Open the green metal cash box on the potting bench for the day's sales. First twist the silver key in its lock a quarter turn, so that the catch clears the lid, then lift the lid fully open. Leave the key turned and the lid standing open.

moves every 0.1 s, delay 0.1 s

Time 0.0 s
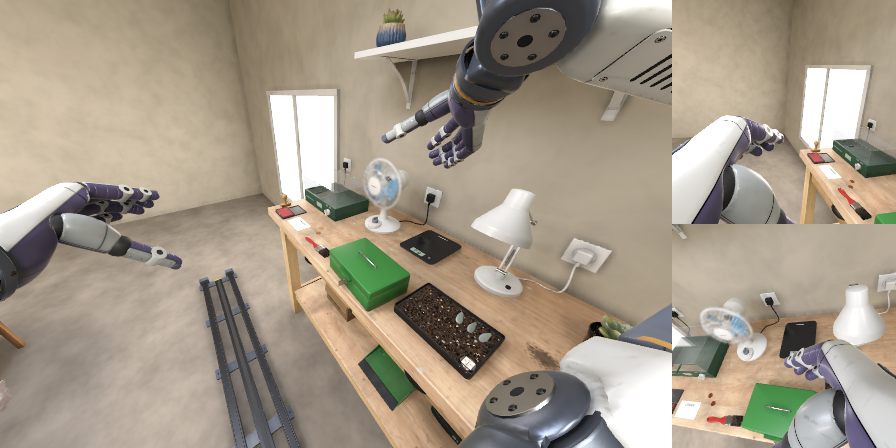C530 R533520352448561560584524549096t515488623i521606624m504606625r487607622l472604602e610511284 L440540315540559570557543430096t515512623i521394624m504394625r487393622l472396602e373570235

hold
R500497500 L500497500
R500490500e500491500 L500490500e500490500
R500482500e500482500 L500481500e500482500
R500475500e500476500 L500475500e500476500
R500474499e499476499 L500475500e500475501
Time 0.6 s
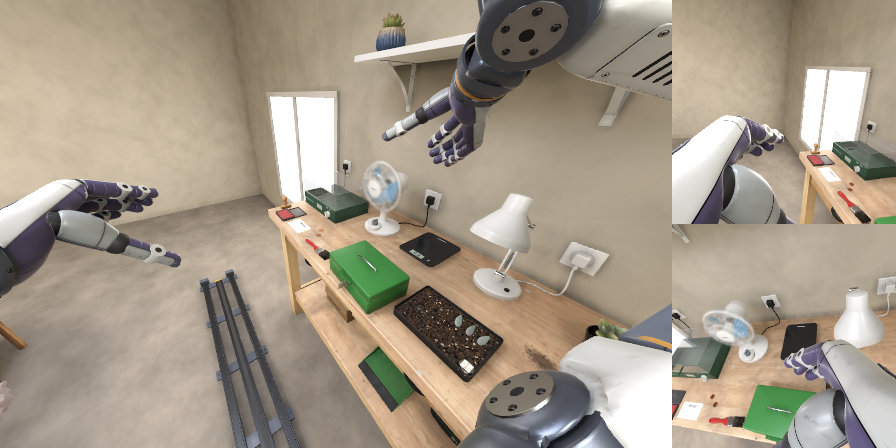C530 R533519352448561560584524549096t515488623i521606624m504606625r487607622l472604602e610512284 L440539315540559570557543431096t515512623i521394624m504394625r487393622l472396602e373570235

R500477500e499478499 L500477500e500477501
R500484500e501481501 L500484500e500483499
Re502489502 L500492500e500491498
hold
hold
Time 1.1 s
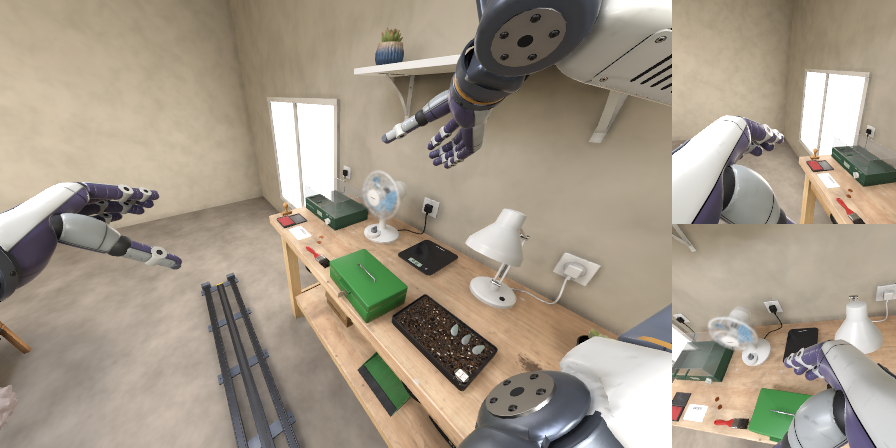C530 R533520352448561560584524549096t515488623i521606624m504606625r487607622l472604602e610511284 L440540315540560570557543430096t515512623i521394624m504394625r487393622l472396602e373570235

hold
hold
hold
B502500497
B507500491
B514500481
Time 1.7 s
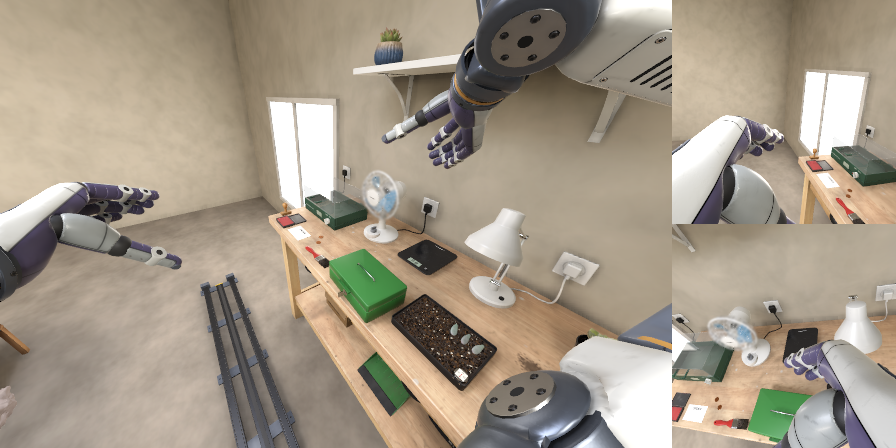C530 R533520352448561560584524549096t515488623i521606624m504606625r487607622l472604602e610511285 L440540315540559570557543431096t515512623i521394624m504394625r487393622l472396602e373570235

B521500471
B529501462
B536502454
L499501502 B542503447
B548506439
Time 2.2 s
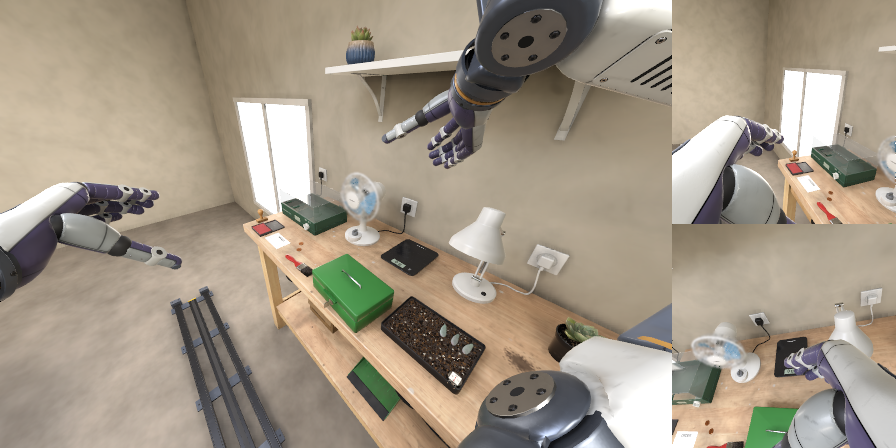C530 R533520352448561560584524549096t515488623i521606624m504606625r487607622l472604602e610511285 L440540315540559570557543431096t515512623i521394624m504394625r487393622l472396602e374570231

B552509434
B557512428
B560516425
B562520421
B562524420
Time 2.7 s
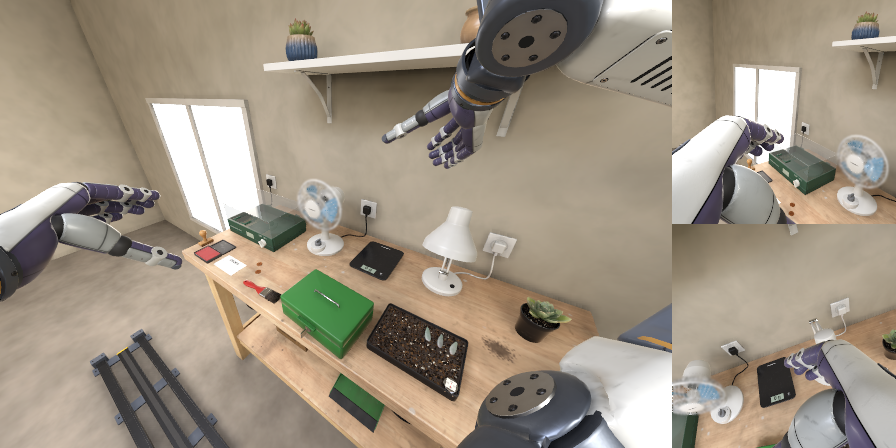C530 R533520352448561560584524549096t515488623i521606624m504606625r487607622l472604602e611512286 L440540315540560570557543430096t515512623i521394624m504394625r487393622l472396602e375570230

B561529420
B560533419
B557535420
B552537423
B545537427
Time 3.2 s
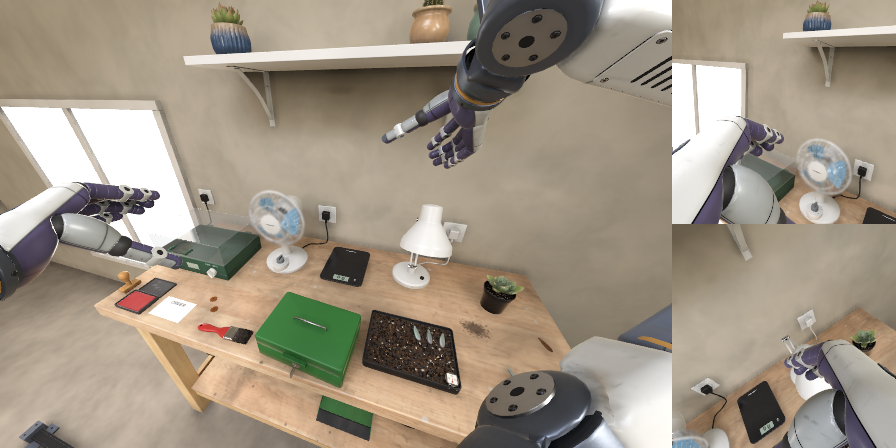C530 R533520352448561560584524549096t515488623i521606624m504606625r487607622l472604602e612512287 L440540315540560570557543430096t515512623i521394624m504394625r487393622l472396602e376570231

B540536432
B534535438
B528532446
B523527453
B518524460
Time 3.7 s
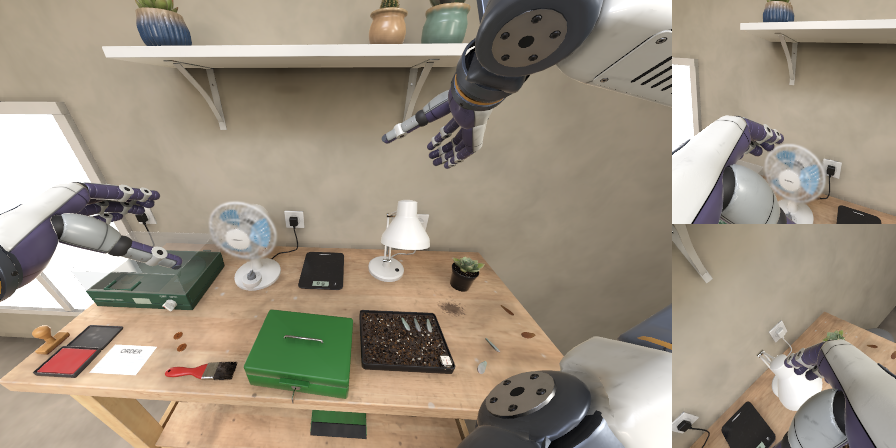C530 R533520352448561560584524549096t515488623i521606624m504606625r487607622l472604602e611512286 L440540315540559570557543430096t515512623i521394624m504394625r487393622l472396602e375570233

B513519469
B509513479
B504507489
B501503495
R502500500 B503505492
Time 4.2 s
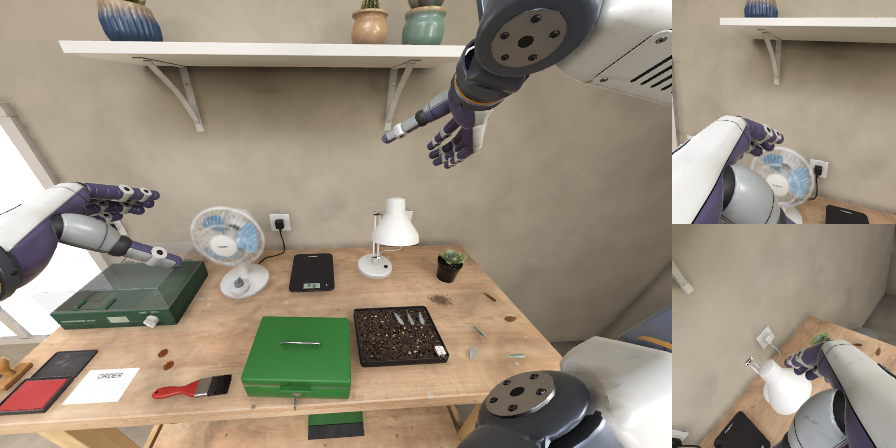C530 R533520352448561560584524549096t515488623i521606624m504606625r487607622l472604602e611511284 L440540315540559570557543430096t515512623i521394624m504394625r487393622l472396602e373570235

B507511483
B511518473
B514524465
B516531456
B518538448
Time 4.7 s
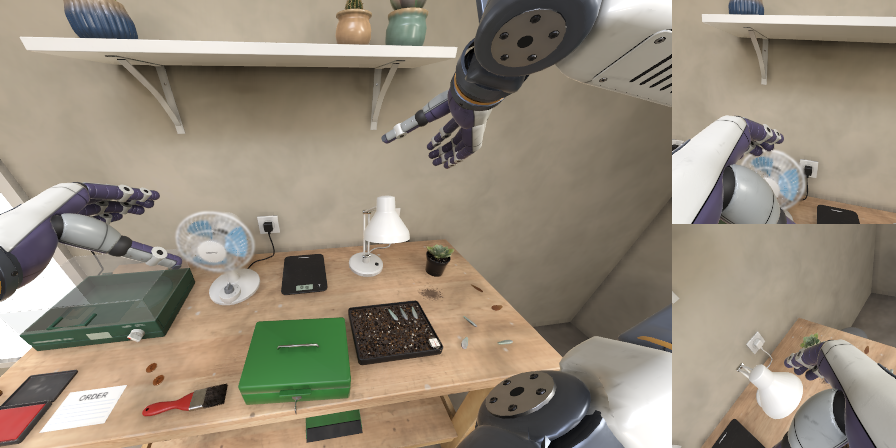C530 R533520352448561559584524549096t515488623i521606624m504606625r487607622l472604602e611511286 L440540315540560570558543430096t515512623i521394624m504394625r487393622l472396602e374570233

B520544440
B520550435
B519555430
B519561425
B516565422
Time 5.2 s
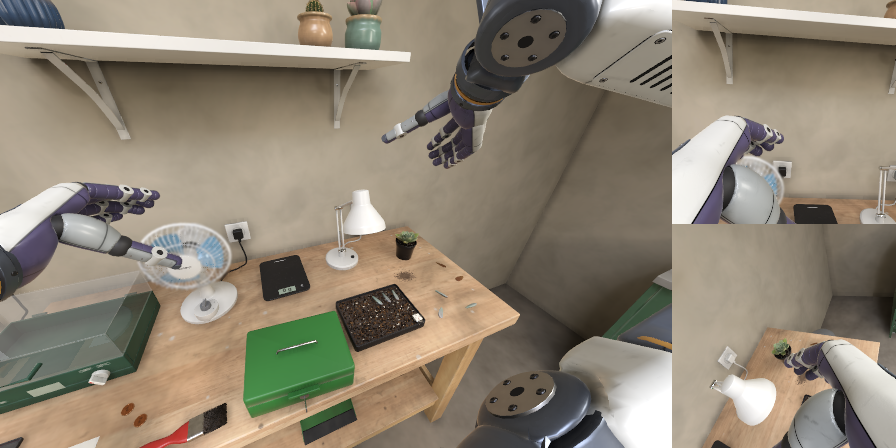C530 R533520352448561559584524549096t515488623i521606624m504606625r487607622l472604602e611511289 L440540315540560570557543430096t515512623i521394624m504394625r487393622l472396602e375570232

B511568420
B507569419
B504570418
B500567421
B496565422
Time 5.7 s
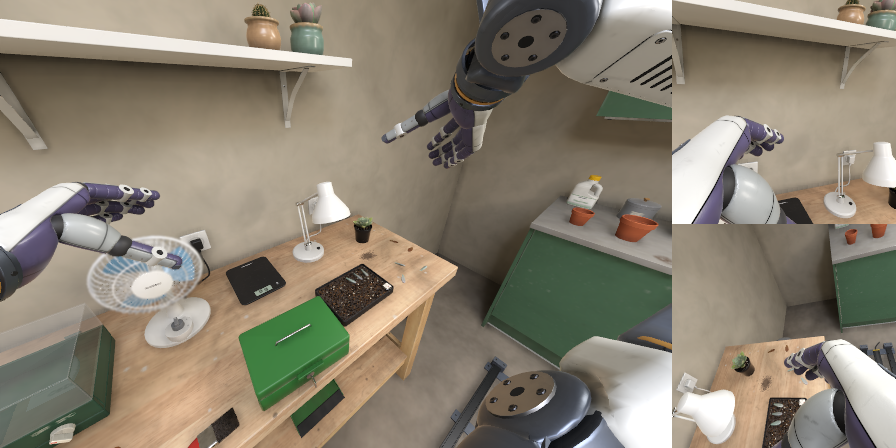C530 R533520352448561560584524549096t515488623i521606624m504606625r487607622l472604602e610512285 L440540315540559570557543430096t515512623i521394624m504394625r487393622l472396602e373570236

B492561426
B489556431
B487550436
B486543443
B487537450
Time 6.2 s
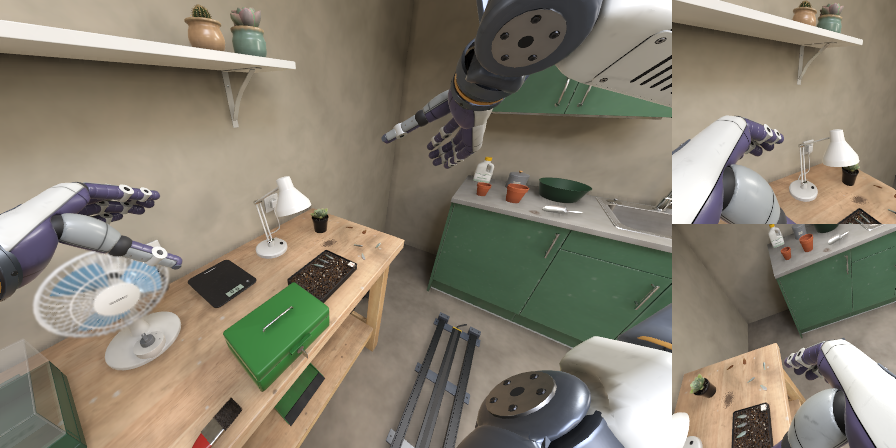C530 R533520352448561560584524549096t515488623i521606624m504606625r487607622l472604602e610512289 L440540316540559570557543430096t515512623i521394624m504394625r487393622l472396602e374570235

B489530458
B490523466
B492515476
B495509486
hold
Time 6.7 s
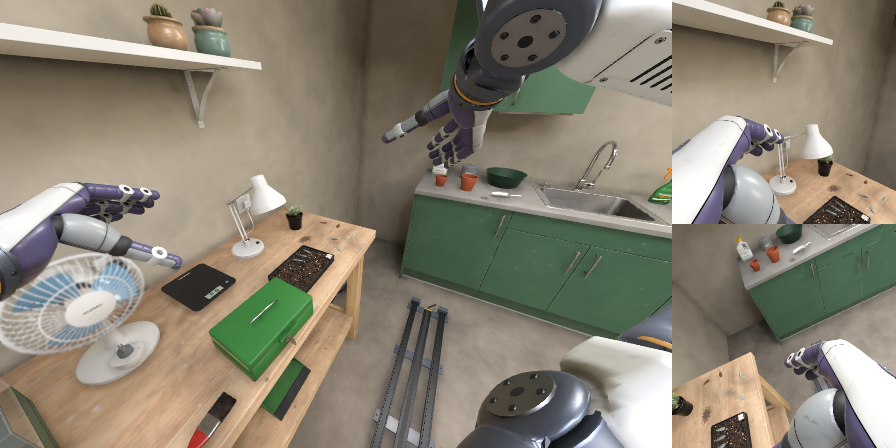C530 R533520352448561560584524549096t515488623i521606624m504606625r487607622l472604602e610511286 L440540315540559570558543431096t515512623i521394624m504394625r487393622l472396602e373570236

hold
hold
hold
hold
hold
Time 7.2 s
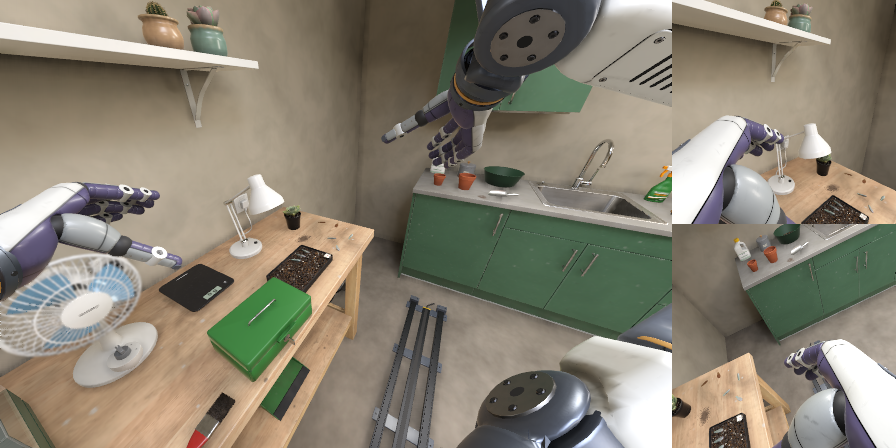C530 R533520352448561559584524549096t515488623i521606624m504606625r487607622l472604602e610511284 L440540315540560570557543430096t515512623i521394624m504394625r487393622l472396602e373570235

hold
hold
hold
Rm500498500
Ri498500500m500481499r500489501l500498501
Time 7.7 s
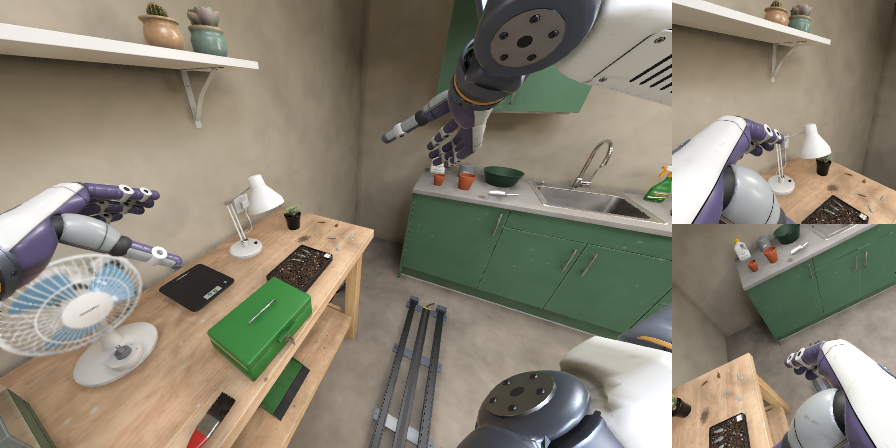C530 R533520352448561560584524549096t515488623i521606624m504606625r487607622l472604602e610511284 L440540315540560570557543430096t515512623i521394624m504394625r487393622l472396602e373570235

Ri496500500m500456485r500458494l502476507
Ri495500500m502446462r502437467l506446496
Rm502460457r503451448l507440468
Ri498500500m502484470l505463455
Rl501490466
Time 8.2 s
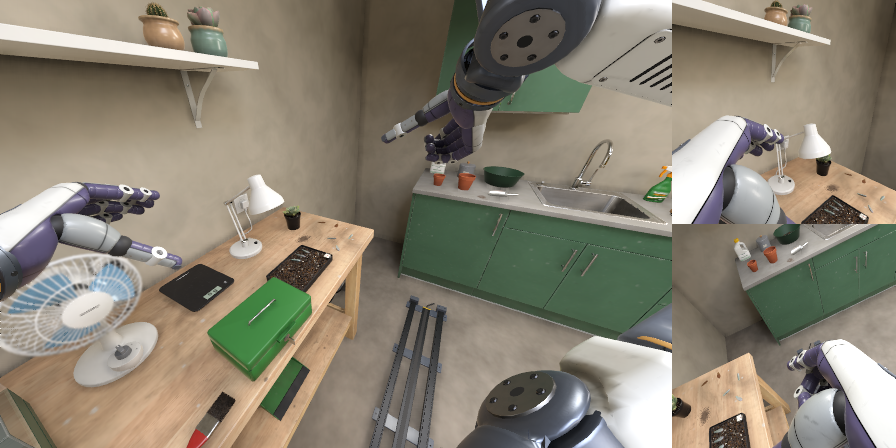C530 R533520352448561560584524549072t515488623i516604624m506545585r490540580l478541585e610511284 L440540315540559570557543430096t515512623i521394624m504394625r487393622l472396602e373570235

Rm500499494l500500486
Rm500500496r500500498l500502495
Rm500500497r500501496l500501497 Lm500502500
Li498500500m500519499r500511501l500502501
Rr500500498 Li496500500m500544485r500542494l502524507
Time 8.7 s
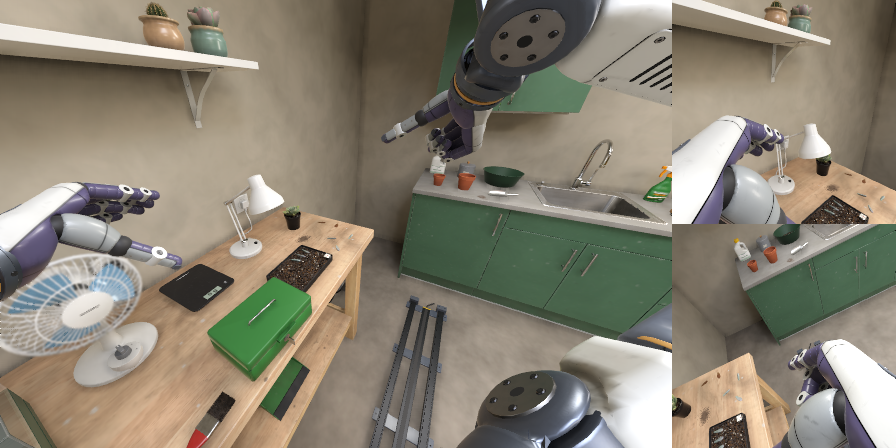C530 R533520352448561560584524549072t515488623i515606624m506544575r490540568l478539560e610511284 L440540315540559570557543430096t515512623i521394624m504396625r487394622l472396602e373570235

Rr500500499 Li495500500m502554462r502563467l506554496
Lm502540457r503549448l507560468
Li498500500m502516470l505537455
Lr501503481l501510466
Lm500501494l500500486
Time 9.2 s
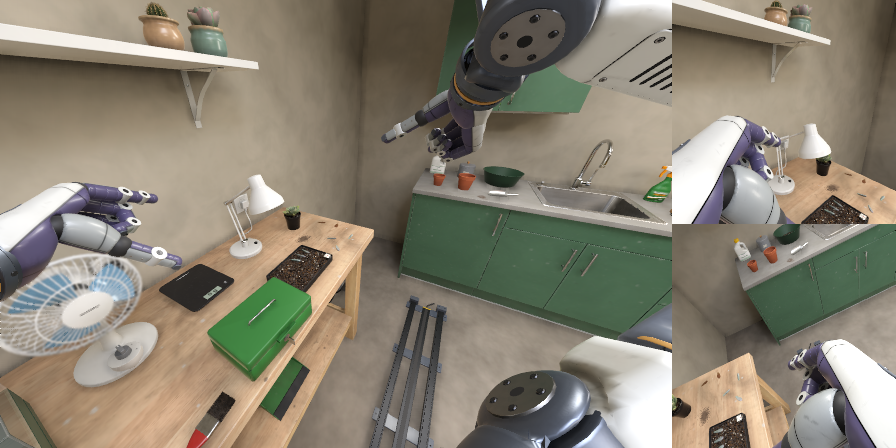C530 R533520352448561560584524549072t515488623i515606624m506544575r490540566l478539560e610511284 L440540315540559570558543431071t515512623i516395624m506456579r490460572l479463569e373570235

Rt500501500i500499500 Lt500499500i500501500m500500496r500500495l500499494
R500505507500498500500t500512502i500489502 L503503502499500499500t500488501i500511501m500500497
R499514517500494499500t500512501i500487501 L509507505496499498500t500485501i500513501
R498525528500491498500t500514501i500485501 L515513510494499497500t500487499i500515495
R497536537500488498500t500511500i500488500 L520518513492498497500t500489493i500514487
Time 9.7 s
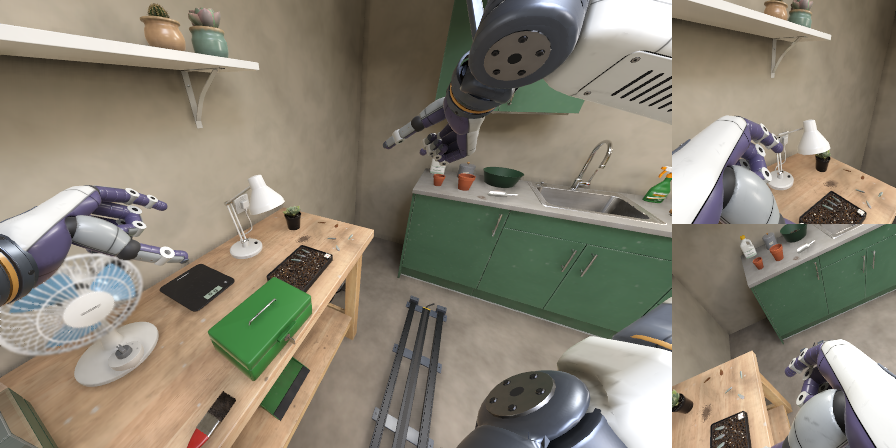C530 R533525358445562556581523555052t515501625i515591625m506544575r490540566l478539560e612516290 L443543317541561568559539429049t515498624i515410624m506456575r490460566l479461560e375570240

R495543540500487498500t500512500i500488500 L522523514490498497500t501487484i501513483
R492545537500487499500t500512500i500489500 L521524513490498497500t501490485i501510489
R490547532501488499500t500511500i500488500 L518525512491497497500t501490489i501510495
R487548527501489499500t500509500i500488500 L515526511491497497500t501490496i501510499
R485550523502490499500t500509500i500488500 L513528511491497498500t501487499i501511500
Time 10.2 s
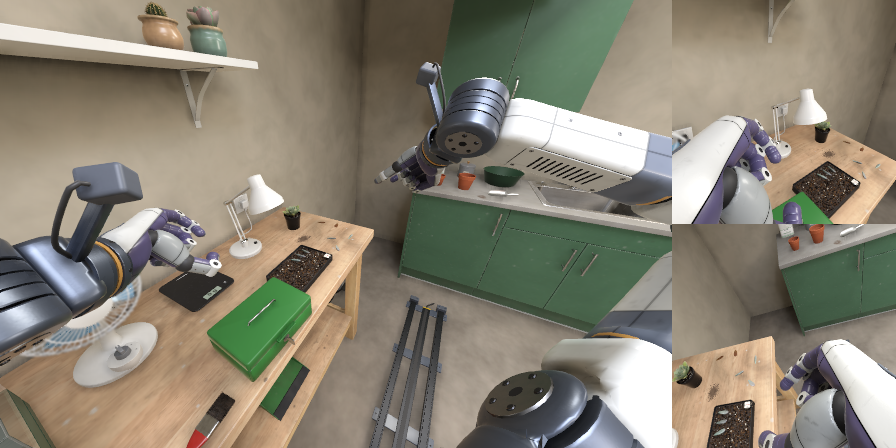C530 R529545374436563544569521570027t515517625i515574626m506544574r490540566l478539560e614531301 L452554322541569560563525427024t517481607i517428608m506456575r490460566l479461560e380570249

R485551520502490499500t500510500i500495500 L511529512491497498500i501505500
R484552516502490499500t500500499i500498499e498528513 L508530512492496499500i500504500
R482552513502491499500t500509498i501489497m500500498r500500499l501500498e497520511 L505530511492496499500t500497500i500502500
R481553508502492500500t500504500i500498500m500499500r500499500l501500500e497519510 L502530510493496500500t500503498i501506498m500500499r500499499l500500499
R479552504502493500500t501511498i501492498m500500499r500500499l500500499e496523512 L499530510493496500500t500500499i500501500m501500500r500499500l501500500
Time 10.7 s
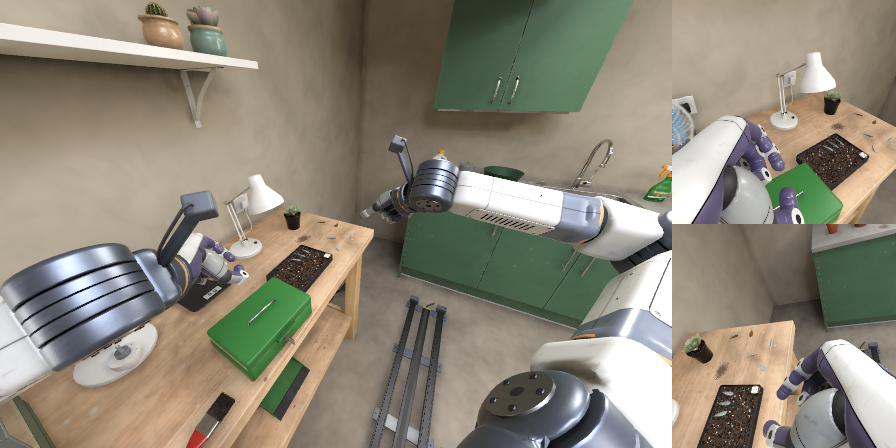C530 R519574382430563533555517582008t515529624i516560624m506543573r490540566l479539559e614550311 L457571329540576551569512429008t518470606i518438608m506457574r490460566l479461560e387575256

R478552500503493500500t502521493i503483493m500500497r500500497l500500498e492530515 L497532511493496500500t500497498i501504498m500500499r500500499l500500499
R478553497503494499500t500503499i500498499m500501500r500501500l500500499 L495531511494496500500t501490497i502508496m500500497r500500497l500500498
R476552492503494499500t500505499i500496499m500500499r500500498l500500499 L493531511494496501500t500499500i500501500m499500500r499500500l500499500e504513500
R475550488503495499500t499489503i498512504m500500502r500500502l500500502 L492530510494496501500t500502502i499495502m500500502r500500501l500500501e503514499
R475548484503496499500t499491503i498510503 L490530509495497501500m500500502r500500502
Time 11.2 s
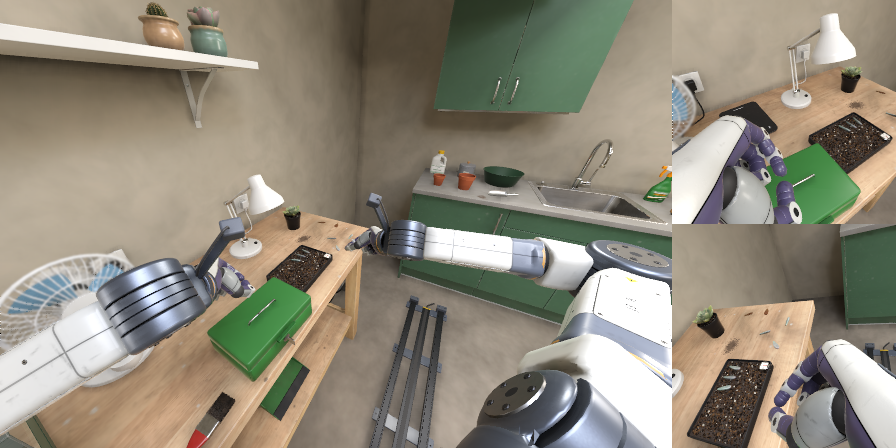C530 R509598380428563528546513588000t516539622i517553622m506544572r490540564l479539558e610564317 L454585333536582545573505432001t518466605i519442606m506457573r490460565l479461559e389580257

R474547480503497499500m500500502 L489530509495497501500i499497501
R473544476503498499500 L487529509496496501500
R472542472503499498500 L486529509496496502500
R472539469502500497500 L485528508496496502500
R473535465502501497500 L484527508496497502500
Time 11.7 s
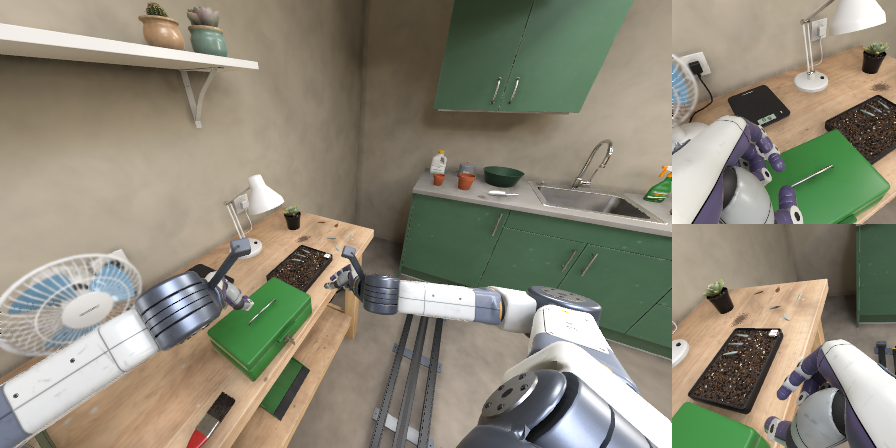C530 R494623367428564529542507590009t515529625i515564625m506544574r490540566l478539560e599596318 L447602338531586540578501437006t518468606i518437608m506457574r490460566l478461559e389586254

R473531460502502495500 L483527508496497502500
R474526456501504493500e462548492 L483527508496496502500
R477519455499505492500 L484525507497496502500
R483512459498506491500 L485522506497497502500e501509496
R489507466497505491500 L487518504498498502500
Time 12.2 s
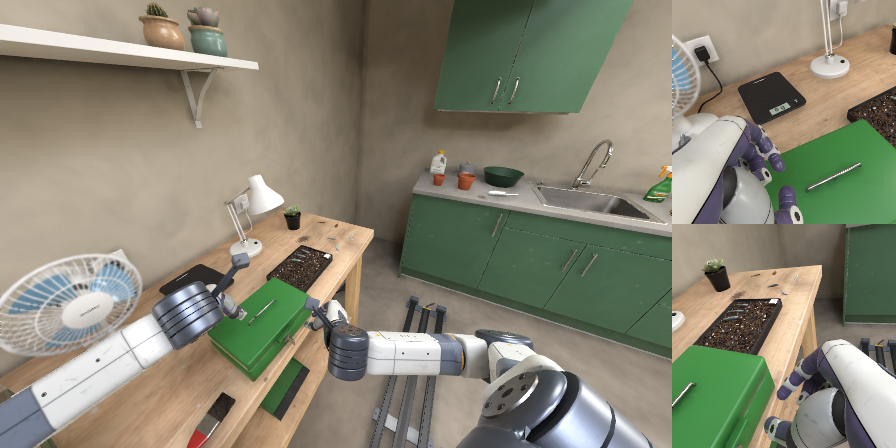C530 R483634348437570533548502588009t515529625i515564625m506544574r490540566l478539560e584616315 L440614342526589536581500441006t518468606i518437608m506457574r490460566l478461559e389589253

R493503475497504493500 L490514503498498501500
R497501485498503495500 L494509502
R499501494
R500501499499500499500
hold
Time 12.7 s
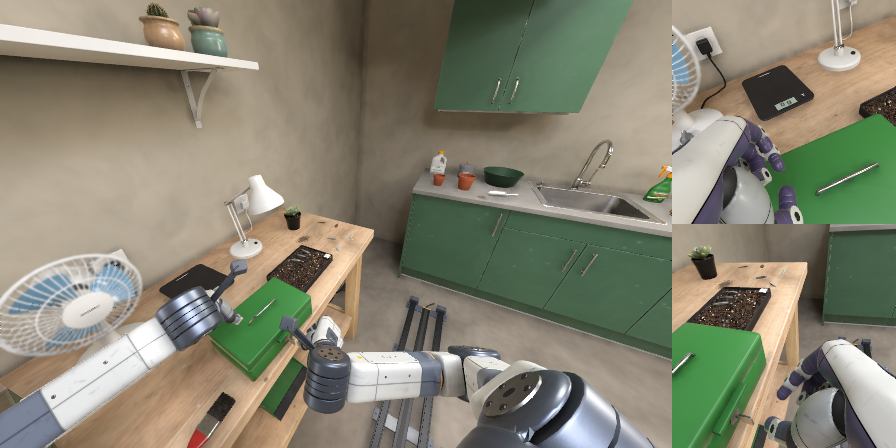C530 R481636339445576534553500585009t515529625i515564625m506544574r490540566l478539560e571625312 L436619343525591535582500443006t518468606i518437608m506457574r490460566l478461559e389591252

hold
R494510504
R487520509
R482527512e491505499
R480527512e489505500
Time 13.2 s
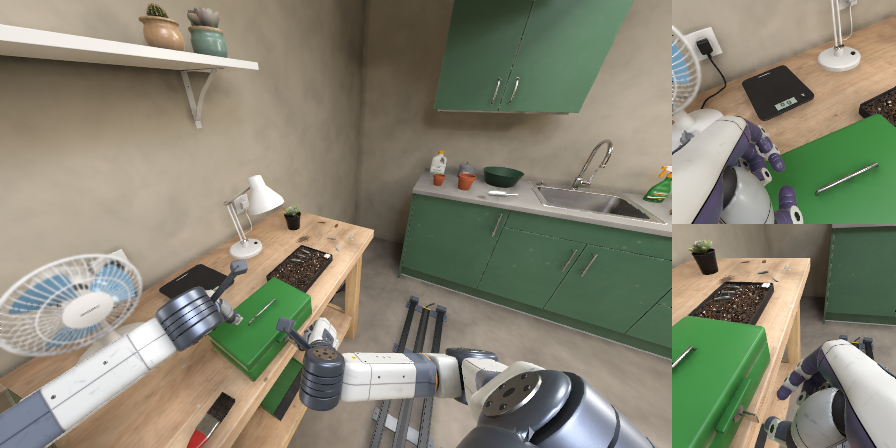C530 R478641341445577533552500585009t515529625i515564625m506544574r490540566l478539560e570626312 L436619343525591535582500443006t518468606i518437608m506457574r490460566l478461559e389591252

R483524511e489505500
R485520509
R489515506
R492510504
R496506502
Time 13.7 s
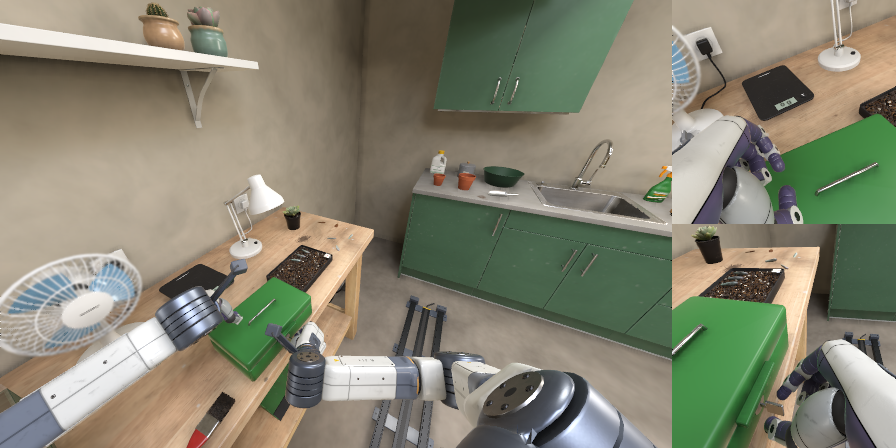C530 R470651346445577534552500585009t515529625i515564625m506544574r490540566l478539560e565629311 L436619343525591535582500443006t518468606i518437608m506457574r490460566l478461559e389591252

hold
hold
hold
Rt500506500i500497501 L500501502499500501500
L501501503
Rt500506500i500495500 L502502504498500502500
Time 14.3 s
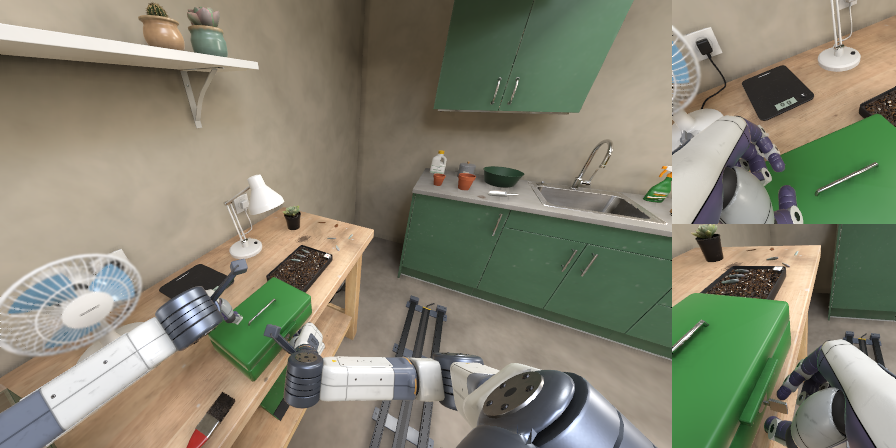C530 R469652346445577534552500585006t515532625i515563626m506544574r490540566l478539560e564629311 L436619343524591534582500443006t518468606i518437608m506457574r490460566l478461559e389591253

Rt500505500i501493500 L502503504498500502500
Rt500505500i501493500 L502503504497500502500
Rt500505500i501493500 L502503505497499502500
Rt500505500i501494499 L503504506496499503500
Rt500504498i501494498m500500499 L504505507496500503500
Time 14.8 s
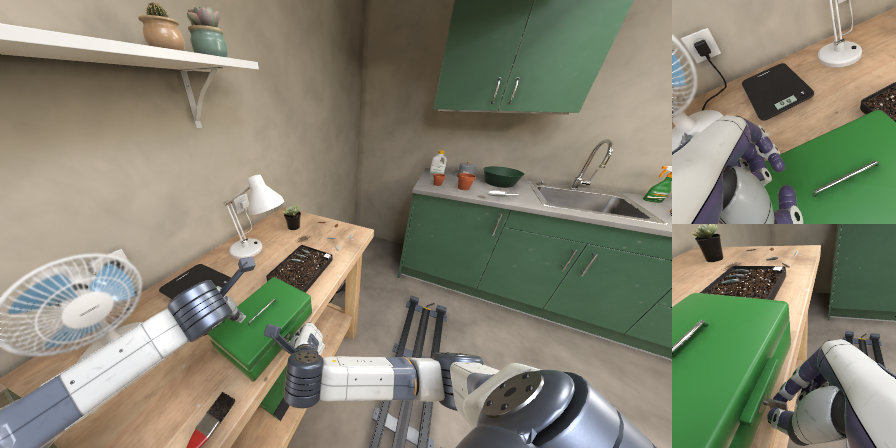C530 R469652346445577534552500585000t515539625i516555626m506544574r490540566l478539560e564629311 L437620345521593531582500443006t518468606i518437608m506457574r490460566l478461559e391590255

Rt501509496i502489496m500500497r500500497l501500498 L504505507496500503500
R500500500501499500500t502514494i503484493 L504506508495500504500e508489513
R500500499504496501500i502485494m500500497r500500497l501500497 L505508509494500504500e509483516
R501500499508493501500t501514495i502485494m500500497r500500497 L506509510494500505500e511479518
R501500499512491501500m500500497l500500497 L506511511493500505500e515482519
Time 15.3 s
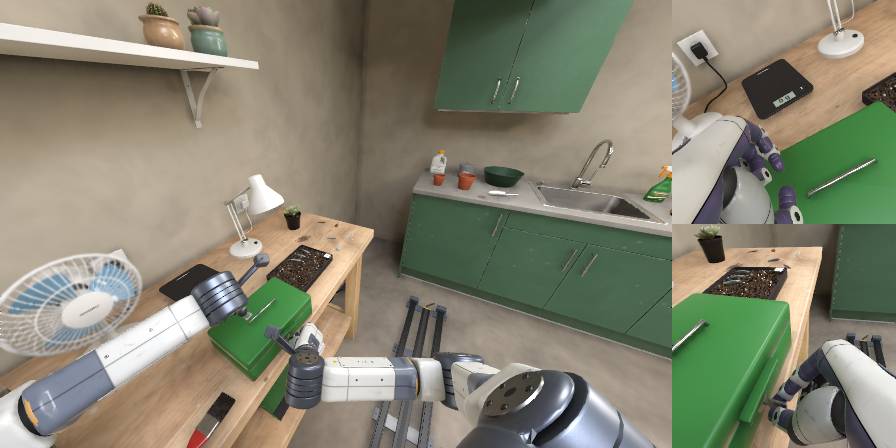C530 R470653346444576534551498586000t515540624i517553626m506544571r490540563l479539557e565629311 L439624349515596523582500443006t518468606i518437608m506457574r490460566l478461559e396586262

R501500499514490501500m500500497r500500497 L506512512492500506500e519487519
R501500499515489501500 L506514511492500505500
R501500500515489501500m500500497r500500497l500501498 L506514510492500505500
R501500499516489500500 L504516508493500505500
R500500499516490499500m500500497r500501498l500501498 L504516507494500505500
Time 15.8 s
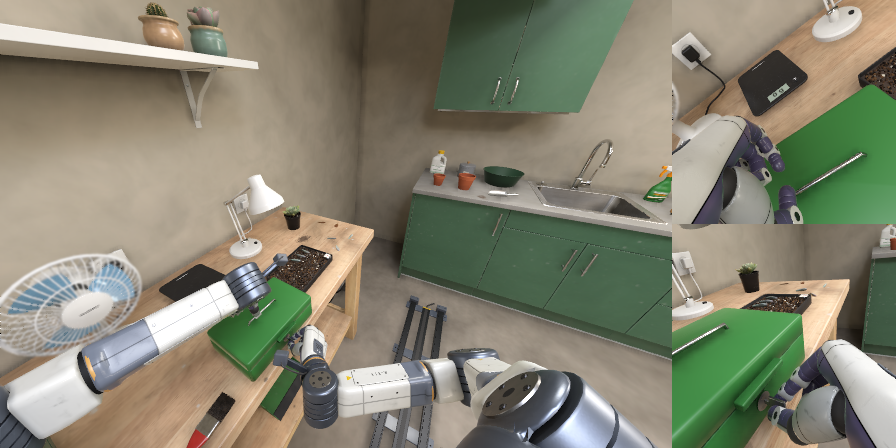C530 R470653346436565541534476591000t516540624i517554626m506544566r491540559l479540553e574625311 L442631354506599508582500443006t518468606i518437608m506457574r490460566l478461559e407581272

R500500499515490499500 L503516505495500504500
R500500499515490498500e509492505 L503515504496500503500
R500500499515491498500m500501498r499501499l500501499 L501515502497500502500
R500500499514492497500 L500514501
R500500499513492497500 L500511500
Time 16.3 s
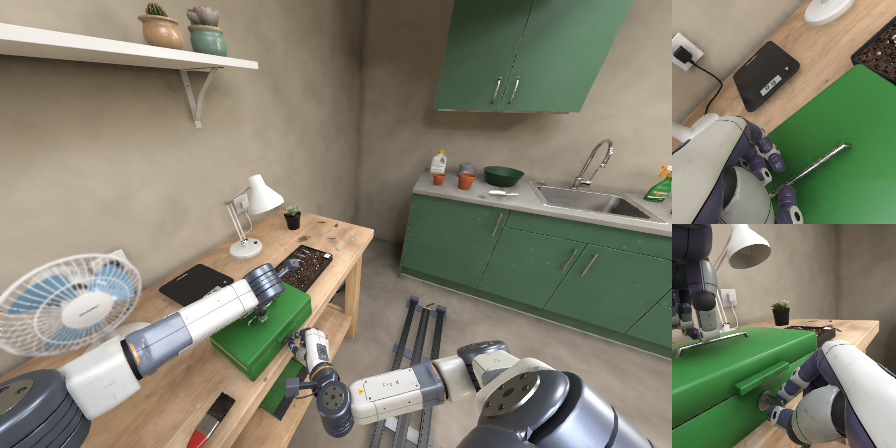C530 R470653346432557546519454587000t517540624i517554626m506544564r490541557l478541552e578622312 L443638356500600501582500443006t518468606i518437608m506457574r490460566l478461559e413582274

R500500499510494498500r500501499 L500508500500500501500
R500500499506496499500
hold
Li500500501
Lt500501501
